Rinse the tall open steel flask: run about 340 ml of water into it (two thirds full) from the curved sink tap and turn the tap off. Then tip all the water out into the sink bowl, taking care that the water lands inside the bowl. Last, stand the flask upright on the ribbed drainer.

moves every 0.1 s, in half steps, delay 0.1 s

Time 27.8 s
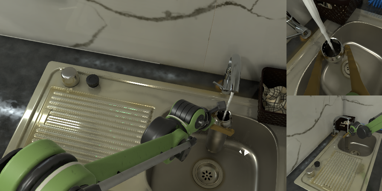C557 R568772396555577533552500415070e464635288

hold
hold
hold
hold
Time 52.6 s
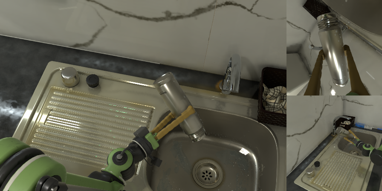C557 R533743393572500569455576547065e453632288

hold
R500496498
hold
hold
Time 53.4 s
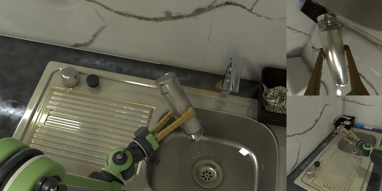C557 R533743393572500569451571551065e453632288

hold
hold
hold
R500496498476500477500
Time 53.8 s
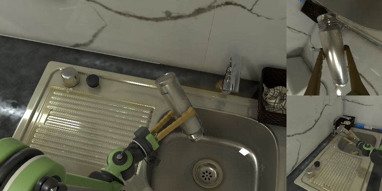C557 R533743393572500569451571551065e453632288

R500496498453500454500
R500496498442500443500
R500498498436500439500
R500498498434500438500
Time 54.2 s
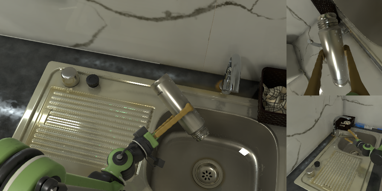C557 R533743393572500569476594525065e453632288

R498496498434500438500
R498496498438500441500
R500496498444500445500
R494496499457500457500
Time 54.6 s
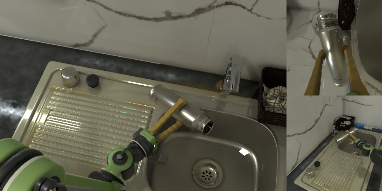C557 R533743393572500569522594476065e453632288

R480494502473500473500
R463492506482500482500
R449490510480500482500
R438488513476500477500
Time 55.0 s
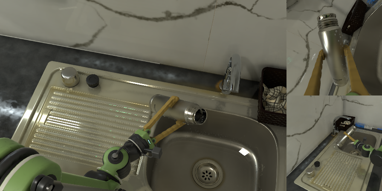C557 R529743394572500569544577454065e451632288

R434486513476498477500
R434488515476498477500
R434488515475498475500
R432490516475498475500
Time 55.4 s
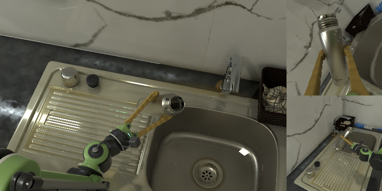C557 R514741398573501569556558440065e444630286

R430490516477500475500
R426492518475500475500
R424494518475498475500
R424494518474498477500
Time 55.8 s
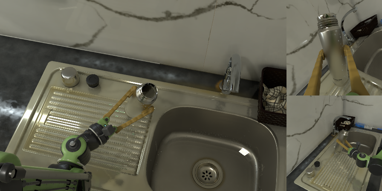C557 R498739402573500568565532431065e437629286

R423496520474498477500
R430502516478498477500
R448516512484498484500
R467528508491500491500
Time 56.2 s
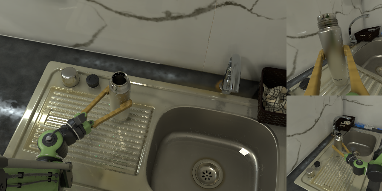C557 R482739406573500569569507428065e431630289

R486530500496500496500
R498524500
hold
R500500498
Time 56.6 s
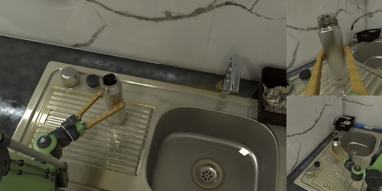C557 R477746407572500569569500428065e429634298

hold
hold
R498500498500500500531
hold
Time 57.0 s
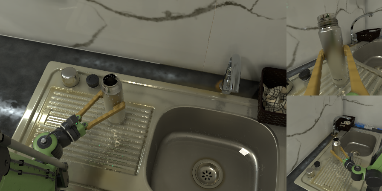C557 R477746407572500569569500428065e429634298

hold
hold
R500498498
hold
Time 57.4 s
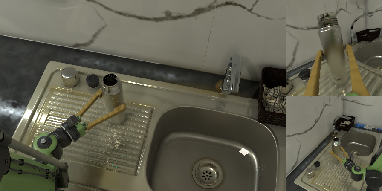C557 R477746407572500569569500428083e429634298

hold
hold
hold
hold
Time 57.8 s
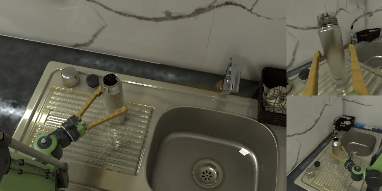C557 R477746407572500569569500428096e429634298

R487488487498500502500
R473476473495500506500
R459462457493500507500
R451456452493500509500
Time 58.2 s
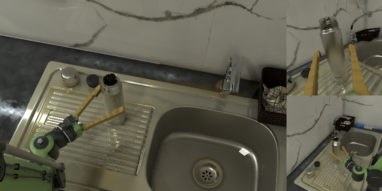C557 R474744404572503569569500428096e428631292

R451452450493500509500
R457454457491500509500
R460454459491500509500
R460452459491498509500
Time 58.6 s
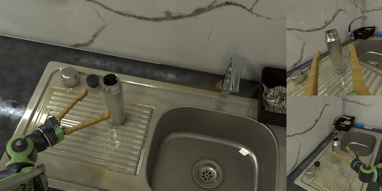C557 R464734395572513568568500427096e427624263

R460454461491498509500
R469462468493500507500
R478474479495500506500
R487486488
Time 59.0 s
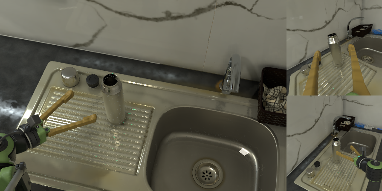C557 R456725387571523566568500427096e432623238

hold
hold
hold
hold
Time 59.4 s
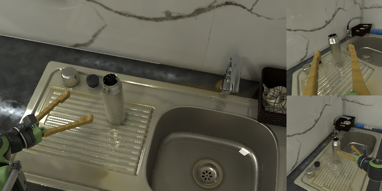C557 R455724386571525566569500427096e433624234

hold
hold
hold
hold
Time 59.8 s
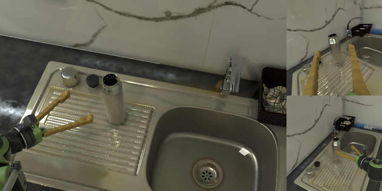C557 R455724386571525567569500427096e433623234

hold
hold
hold
hold
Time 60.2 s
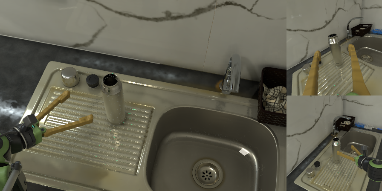C557 R455724386571525567569500427096e433623234

hold
hold
hold
hold
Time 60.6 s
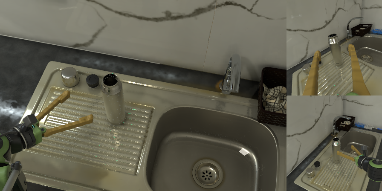C557 R455724386571525567569500427096e433623234

done
